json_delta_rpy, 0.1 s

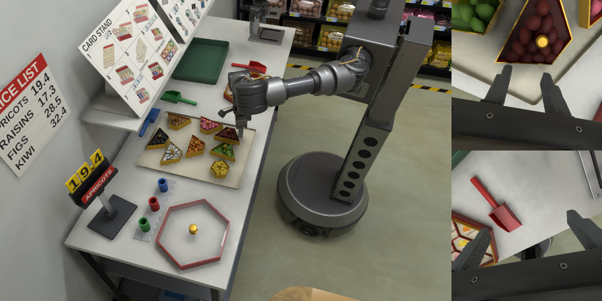R 589 -241 204, 0 0 -100, -17 -98 0, 110. L 438 351 52, 0 0 -100, 46 -89 0, 42. Base. Camera 69 1313 1186, 26 -57 -78, -91 -41 -1

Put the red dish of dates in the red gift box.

{"left": {"position": {"x": 0.1, "y": 0.1, "z": 3.9}}}
